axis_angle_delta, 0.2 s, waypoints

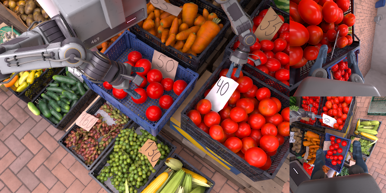R 341 -64 934, 20 53 -83, 72 -65 -24, 72. L 382 418 544, 37 -56 -74, -17 -82 54, 50. Base. Camera 698 -223 1671, -38 18 -91, 56 83 -6

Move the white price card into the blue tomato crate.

right position: 0.0 0.0 0.0
left position: 1.2 -1.7 -2.2; rotation: 0.38 0.27 0.89 0.1; gripper: 1.0
